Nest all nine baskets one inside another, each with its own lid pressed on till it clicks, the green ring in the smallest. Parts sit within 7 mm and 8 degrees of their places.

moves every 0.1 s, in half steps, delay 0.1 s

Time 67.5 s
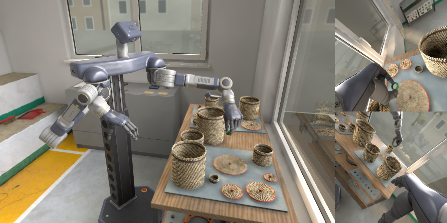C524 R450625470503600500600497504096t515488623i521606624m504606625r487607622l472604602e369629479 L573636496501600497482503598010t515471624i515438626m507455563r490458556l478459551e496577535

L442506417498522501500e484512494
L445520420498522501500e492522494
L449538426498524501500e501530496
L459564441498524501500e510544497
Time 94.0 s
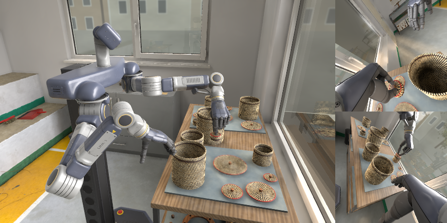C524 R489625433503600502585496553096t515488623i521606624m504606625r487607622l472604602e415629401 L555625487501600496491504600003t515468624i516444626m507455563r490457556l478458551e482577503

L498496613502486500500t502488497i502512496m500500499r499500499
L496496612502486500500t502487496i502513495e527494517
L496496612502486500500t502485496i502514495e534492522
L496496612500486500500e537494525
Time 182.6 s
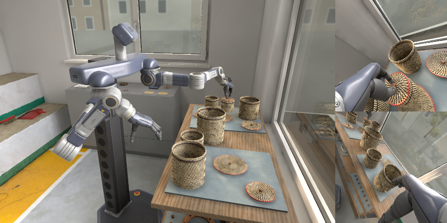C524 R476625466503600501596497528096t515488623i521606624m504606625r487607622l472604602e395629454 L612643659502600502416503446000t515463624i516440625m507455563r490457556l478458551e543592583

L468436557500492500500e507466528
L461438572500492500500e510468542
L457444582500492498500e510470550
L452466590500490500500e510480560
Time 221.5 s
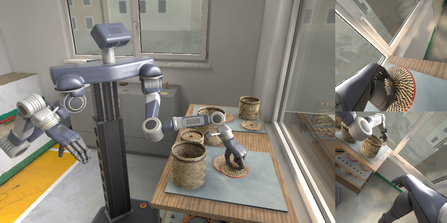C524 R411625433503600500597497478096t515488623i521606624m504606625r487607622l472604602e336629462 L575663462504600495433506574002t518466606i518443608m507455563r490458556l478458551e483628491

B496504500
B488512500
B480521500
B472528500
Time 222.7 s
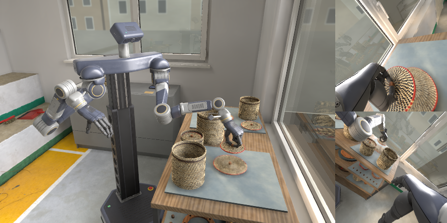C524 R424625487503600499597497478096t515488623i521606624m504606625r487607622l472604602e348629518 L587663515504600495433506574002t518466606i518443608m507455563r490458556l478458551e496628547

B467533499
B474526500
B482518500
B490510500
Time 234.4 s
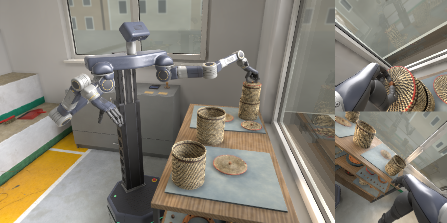C524 R428625507503600499597497477096t515488623i521606624m504606625r487607622l472604602e352629535 L656621659506600501400506496002t519466606i519443609m507455563r490457556l478458551e567586614

L497564502
L498574504e500536493
L497580502e497536492
L497576502e497534495
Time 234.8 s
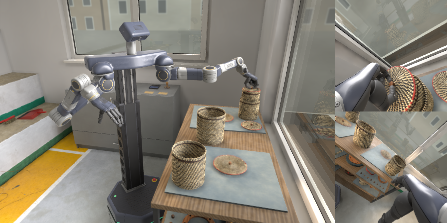C524 R428625507503600499597497477096t515488623i521606624m504606625r487607622l472604602e352629536 L656636660506600501400506496002t519466606i519443609m507455563r490457556l478458551e567594613

L496562500e499528498
L498542501
L497528499
L496518500
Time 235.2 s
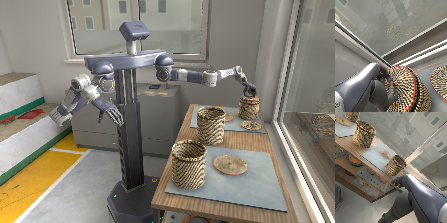C524 R428625507503600499597497477096t515488623i521606624m504606625r487607622l472604602e352629536 L656650660506600501400506496002t519466606i519443609m507455563r490457556l478458551e567600613

L496516500
L497514502
L497510502
L497504502t502488493i502511493
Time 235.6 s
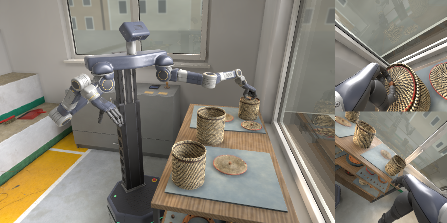C524 R428625507503600499597497477096t515488623i521606624m504606625r487607622l472604602e352629536 L656654660506600501400506496002t519466606i519443609m507455563r490457556l478458551e567602613

Lt501496498i501504498
L497496499t500501500i500499500
Lt499502500i498498500
L497496499t499504500i499496500
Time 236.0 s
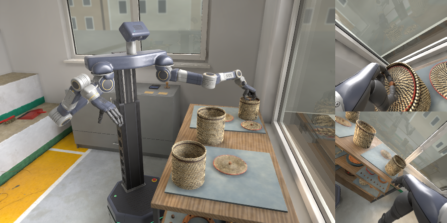C524 R428625507503600499597497477096t515488623i521606624m504606625r487607622l472604602e352629536 L656655660506600501400506496003t519467607i519442609m507455563r490457556l478458551e567602614

L497494499t500505500i499496500
L496492500t499506501i499494499m500501505r500502503l500502504
L497486502t499501500m500502507r500503504l500501503
L498478501m500502508r500502507l501502506
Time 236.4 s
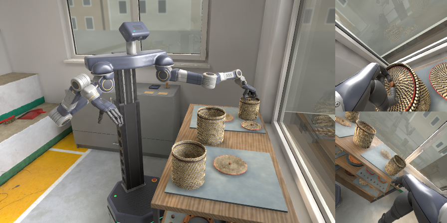C524 R428625507503600499597497477096t515488623i521606624m504606625r487607622l472604602e352629536 L655654660506600501400506496012t518473607i518436608m507456565r490458558l478459552e567601613

L498474501m500500506l500500503
L497474502m500499505r500500504l500500503
L497480502l500500502
L498486501r500500502
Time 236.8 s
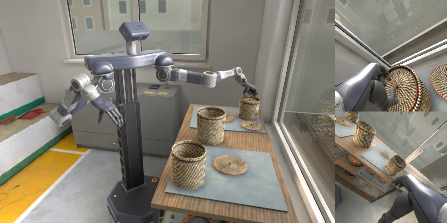C524 R428625507503600499597497477096t515488623i521606624m504606625r487607622l472604602e352629536 L656649660506600501400506496011t518471606i518435608m507457573r490460564l478460557e567599613

Lr500500502
Ll500500501
hold
Ll500501501
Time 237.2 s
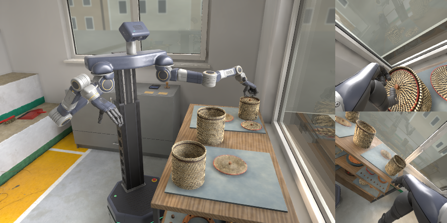C524 R428625507503600499597497477096t515488623i521606624m504606625r487607622l472604602e352629536 L656648660506600501400506496011t518471606i518435608m507456574r490460566l479461559e567599613

Ll501501501
hold
hold
hold
L498500501
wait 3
L496478490t499503500i499497500
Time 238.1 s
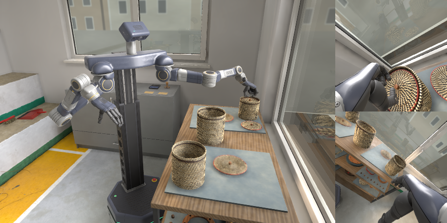C524 R428625507503600499597497477096t515488623i521606624m504606625r487607622l472604602e352629536 L656648660506600501400506496011t518471606i518435608m507456574r490460566l479461560e567599613

L494462475
L489466448500510500500i500498500e491478463
L487480426500520500500t500501500
L484490413500526500500
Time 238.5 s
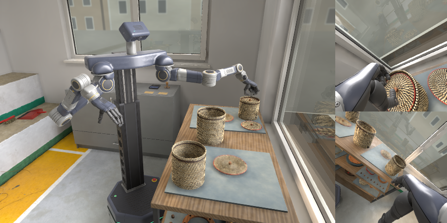C524 R428625507503600499597497477096t515488623i521606624m504606625r487607622l472604602e352629535 L655642652507600500400507501015t517474606i517432608m507456574r490460566l479461560e565596606

L485498415500532500500
L486510417500534500500
L486522424498534501500e486502473
L488544439498534501500e493512488
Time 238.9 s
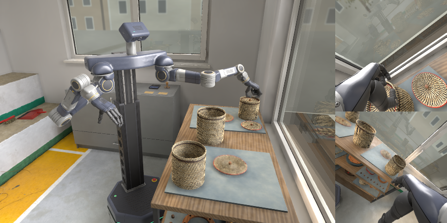C524 R428625507503600499597497477096t515488623i521606624m504606625r487607622l472604602e352629536 L652643633506600499403506524015t517474606i517432608m507456574r490460566l479461560e561596598

L491566456498534501500e500524504
L494580468500532500500e504538514
L497582476499532498500e509538525
L495584480497530499500e506540529
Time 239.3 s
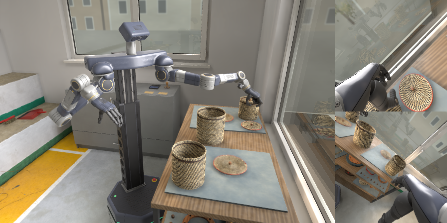C524 R428625507503600499597497477096t515488623i521606624m504606625r487607622l472604602e352629536 L650658623506600498412506548015t517474606i517432608m507456574r490460566l479461560e562603601

L495580480500526500500e505538527
L495566484500514500500
L496548490
L497524495
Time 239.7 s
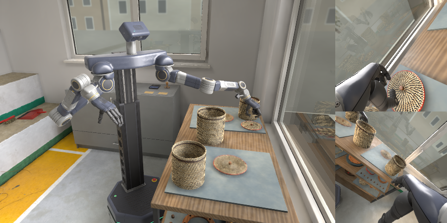C524 R428625507503600499597497477096t515488623i521606624m504606625r487607622l472604602e352629536 L650675619505600496420506560015t517474606i517432608m507456574r490460566l479461560e562610605

L497506499
hold
hold
hold
L500514500
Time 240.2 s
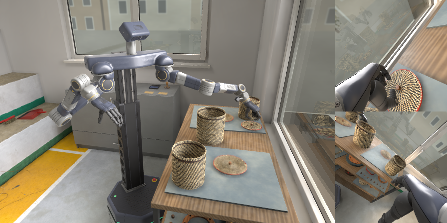C524 R428625507503600499597497477096t515488623i521606624m504606625r487607622l472604602e352629536 L650677618505600496420506560015t517474606i517432608m507456574r490460566l479461560e562610605

L500528500t500496500i500505500
L501534502t500495500
L499534503i501505500
L498530501t501497500i501505500
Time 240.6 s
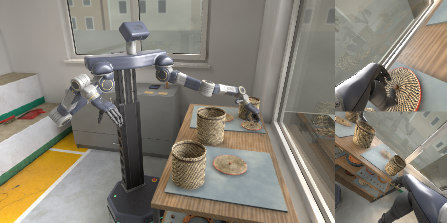C524 R428625507503600499597497477096t515488623i521606624m504606625r487607622l472604602e352629536 L650683618505600496420506560009t517470606i518436608m507456574r490460566l479461560e562614608

L498526501i501505500
L498514501i500505500
Lt500498500i500505500
Lt500497500i500501499
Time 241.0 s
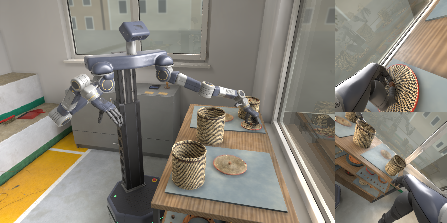C524 R428625507503600499597497477096t515488623i521606624m504606625r487607622l472604602e352629536 L650687618505600496420506560004t518468606i518441608m507456574r490460566l479461560e562616609

Lt500496500
Lt500498499i501504498
Lt500495497i501508496m500500497r500500497l500500498
Lt501493496i502511495
Lm500500497l501500497
L497496499t501491496i502511495m500500497r500500497l501499497
L497476499500496500500t501490495i502511494m500500497
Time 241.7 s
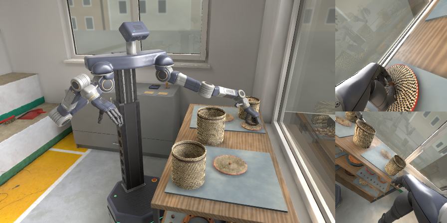C524 R428625507503600499597497477096t515488623i521606624m504606625r487607622l472604602e352629536 L650687618505600496420506560002t518466606i519443608m507456571r490460563l479461557e562616609

L498452501500490500500m500500497r500500497l500500498e498472471
L498424501500484500500t501493497i502508496m500500497r500500497l500500498e495458458
L497406499500480500500t500496498i501505497m500500497l500500498e492452453
L498396501500478500500i501506497m500500497r500499497l500499498
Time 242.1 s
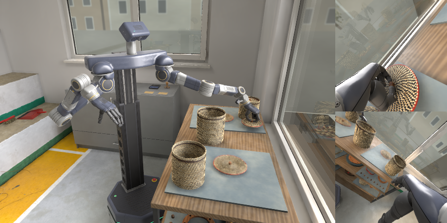C524 R428625507503600499597497477096t515488623i521606624m504606625r487607622l472604602e352629536 L650675618505600496415506553002t518466606i519443608m507456567r490460560l479460554e561608600

L497396502500478500500t501494497i501507496m500500497l500499498
L497398502500478500500t501493496i502508495
L499400506500478500500t501492496i502509495m500499498r499499498e491454475
L505410527500478500500t501491495i502510494l500499499e497456492
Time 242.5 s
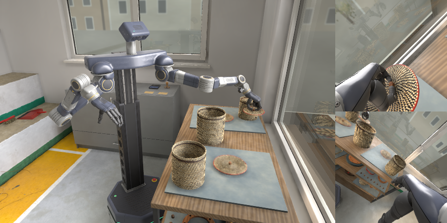C524 R428625507503600499597497477096t515488623i521606624m504606625r487607622l472604602e352629536 L650653618506600497407507537002t518466606i519443608m507456564r491459557l479459552e558598593

L508426551500478500500t500492496i501509495r499499499e512466516
L513458577501476502500r500498499e521480534
L518484593501478502500
L518500602500478500500
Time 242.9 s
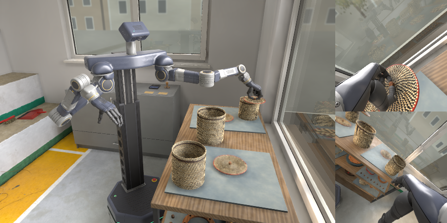C524 R428625507503600499597497477096t515488623i521606624m504606625r487607622l472604602e352629536 L652640631506600499402506521002t518466606i519443608m507455563r490457556l478458551e562593599

L518502602500478500500t500495497i501506497
L516500598500478500500t500496498i501505498
L516498594499478498500
L513498577501482497500i501505497
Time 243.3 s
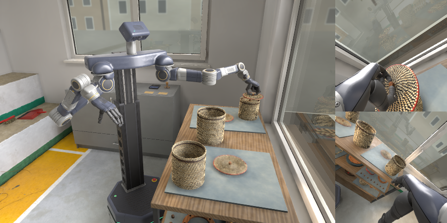C524 R428625507503600499597497477096t515488623i521606624m504606625r487607622l472604602e352629536 L657641653505600500400505504002t518466606i518443608m507455563r490457556l478458551e567595613

L509498556502488499500
L502498527500494500500
L498498508
hold
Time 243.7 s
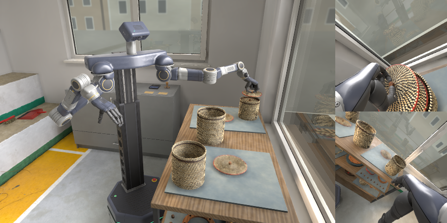C524 R428625507503600499597497477096t515488623i521606624m504606625r487607622l472604602e352629536 L659641663506600500400506496002t518466606i518443608m507455563r490457556l478458551e568595619

hold
hold
hold
L488514491e497500480
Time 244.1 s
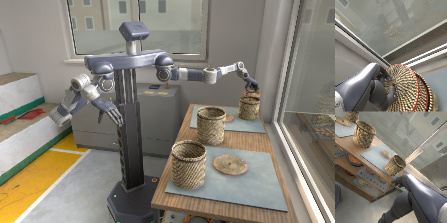C524 R428625507503600499597497477096t515488623i521606624m504606625r487607622l472604602e352629536 L659641663506600500400506496002t518466606i518443608m507455563r490457556l478458551e568595619

L479530482
L482530483
L488524491
L491520496
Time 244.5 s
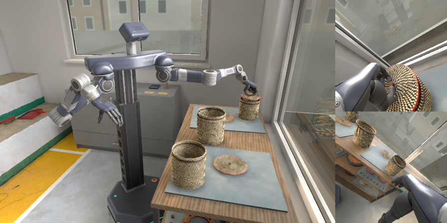C524 R428625507503600499597497477096t515488623i521606624m504606625r487607622l472604602e352629535 L656647659506600500400506496002t518466606i518443608m507455563r490457556l478458551e567598613

L496518500
L498518501
L498518501
L497516499
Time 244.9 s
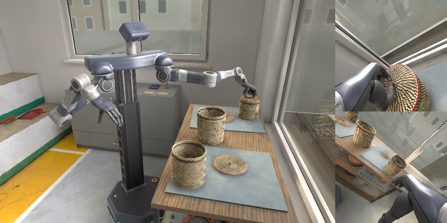C524 R428625507503600499597497477096t515488623i521606624m504606625r487607622l472604602e352629535 L655651659506600500400506496002t518466606i518442608m507455563r490457556l478458551e567600613

L497522499t501495497i501507497
L498522501t501494498
L498522501t501494498i502509497
Lt501493497i502510496
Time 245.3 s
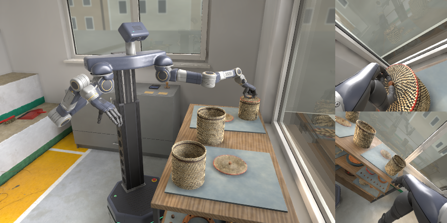C524 R427626507504600499597496477096t515488623i521606624m504606625r487607622l472604602e352629535 L655651659507600500400507496002t518466605i518442607m507455563r490457556l478458551e567600613

Lt501492496i502511495
Lt501489495i502514493
L499514498t502487494i503516492
L499504498
L497486495501504502500t501486493
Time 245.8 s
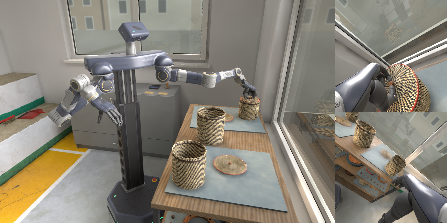C524 R428625507503600499597497477096t515488623i521606624m504606625r487607622l472604602e352629535 L655651659506600500400506496002t518466606i518442608m507455563r490457556l478458551e567600613

L493464493500506500500
L486438485499506498500e495464480
L475420475499508498500e494454471
L465412463500510500500e488456462
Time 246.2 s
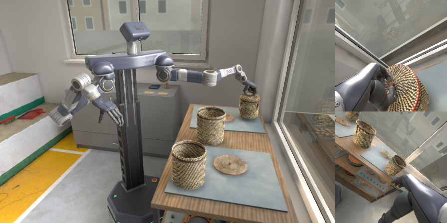C524 R429625507503600499597497478096t515488623i521606624m504606625r487607622l472604602e352629536 L653641656506600500400506501002t518466607i518443609m507455563r490457556l478458551e566594609

L459414450500510500500e481462451
L455422439500510500500e472462440
L448432431500512500500e468466437
L445434426500512500500e463468436
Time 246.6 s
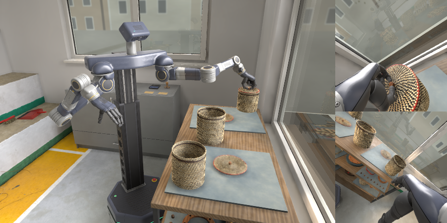C524 R428625507503600499597497477096t515488623i521606624m504606625r487607622l472604602e352629535 L644625643507600499401507509002t518466607i518443609m507455563r490457556l478458551e560586596

L441436424501512502500e454468434
L440438422499510503500e453472440
L440438422498510501500e451476443
L440440422500512500500e445472445
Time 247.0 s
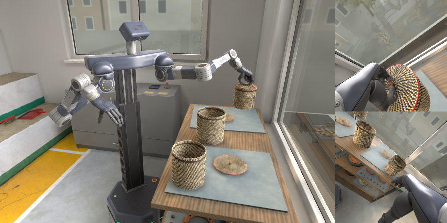C524 R428625507503600499597497477096t515488623i521606624m504606625r487607622l472604602e352629536 L632613626507600499402507517002t518466607i518443609m507455563r490457556l478458551e550580583

L441440424500512500500e443474450
L443440423500512500500e441478454
L441442421499510503500e441480459
L439446420499510503500e438482461
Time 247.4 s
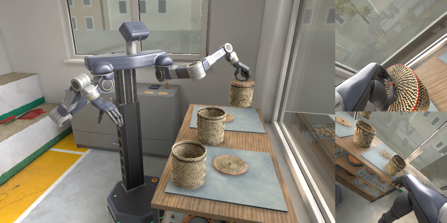C524 R428625507503600499597497477096t515488623i521606624m504606625r487607622l472604602e352629536 L619601608506600498404507525002t518466607i518443609m507455563r490457556l478458551e537575572

L439454420500512500500e434488461
L439462418500512500500e431492465
L438468416498512501500e431500468
L436476415498510501500e429510469
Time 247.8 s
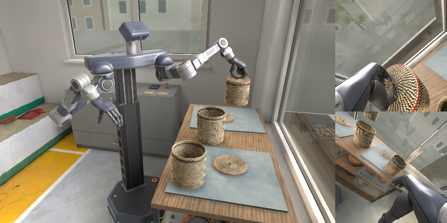C524 R428625507503600499597497477096t515488623i521606624m504606625r487607622l472604602e352629536 L606593589507600498406507534002t518466607i518443609m507455563r490457556l478458551e521574564

L436484415501510502500e425514471
L436492415501512502500e424514476
L434494414498512501500e425516481
L436496412498512501500e427520484
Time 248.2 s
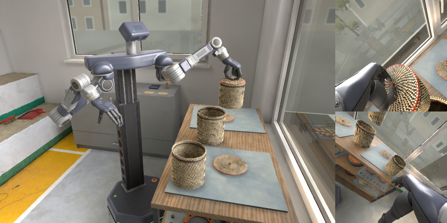C524 R428625507503600499597497477096t515488623i521606624m504606625r487607622l472604602e352629536 L592592570506600497409506541002t518466607i518443609m507455563r490457556l478458551e505578559

L436496412500510500500e430522489
L434496414500510500500e433520495
L434496414498512501500e440520498
L437498414498512501500e446518501
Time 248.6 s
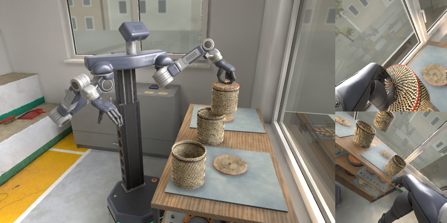C524 R428625507503600499597497477096t515488623i521606624m504606625r487607622l472604602e352629536 L578592550506600497413507549002t518466607i518443609m507455563r490457556l478458551e490583557

L437500414500510500500e446518503
L437502414500510500500e449516506
L436504415500512500500
L436504415498512501500
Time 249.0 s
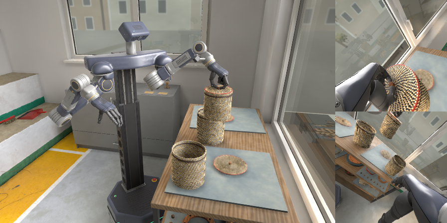C524 R428626507503600499597497477096t515488623i521606624m504606625r487607622l472604602e352629536 L564593530506600497417507556002t518466607i518443609m507455563r490457556l478458551e478587558

L438506416498512501500
R500498504 L438508416498510501500e475512506
L438510416498510501500e474506507
L436510415500512500500
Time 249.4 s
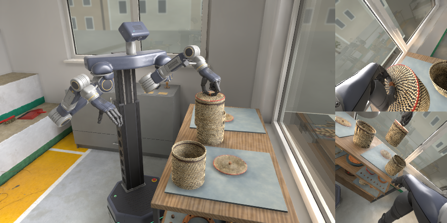C524 R428625507503600500597497477096t515488623i521606624m504606625r487607622l472604602e352629536 L550596510505600496422506562002t518466607i518443609m507455563r490457556l478458551e472590559

L437510417500512500500
L438512416498510501500
L441508417497510499500
L445506426497510499500e504492500
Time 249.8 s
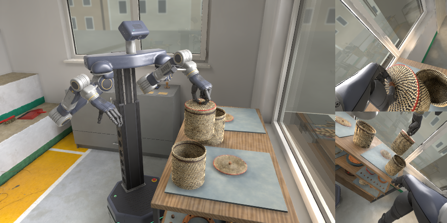C524 R428625507503600499597497477096t515488623i521606624m504606625r487607622l472604602e352629536 L536599491505600496428506569002t518466607i518443609m507455563r490457556l478458551e471591560

Re501502490 L451506436498510501500e508488497
L459502450498508501500e512486497
L471498461
L481500477498502501500
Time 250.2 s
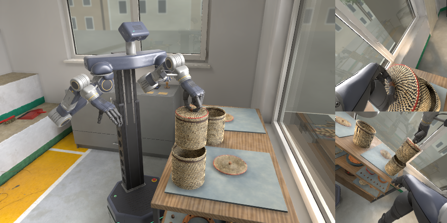C524 R428625507503600500597497477096t515488623i521606624m504606625r487607622l472604602e352629536 L526601478505600496431506572002t518466607i518443609m507455563r490457556l478458551e473589559

L491498489t502485490
L496494498498502501500
L499494503
hold
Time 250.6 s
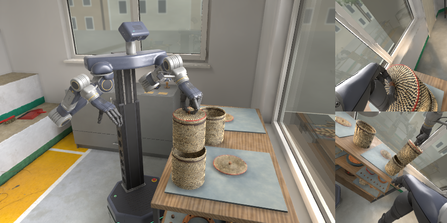C524 R428625507503600500597497477096t515488623i521606624m504606625r487607622l472604602e352629536 L525601476504600495432506573002t518466607i518443609m507455563r490457556l478458551e473588559

hold
hold
hold
hold
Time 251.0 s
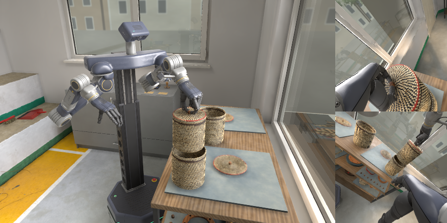C524 R428625507503600500597497477096t515488623i521606624m504606625r487607622l472604602e352629536 L525601476504600495432506573002t518466607i518443609m507455563r490457556l478458551e473588559

L503494508
L504494510
hold
hold
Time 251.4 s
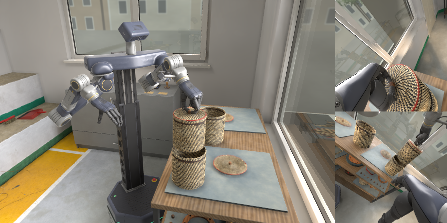C524 R428625507503600500597497477096t515488623i521606624m504606625r487607622l472604602e352629536 L525601476504600495432506573002t518466607i518443609m507455563r490457556l478458551e473589559

hold
hold
hold
hold
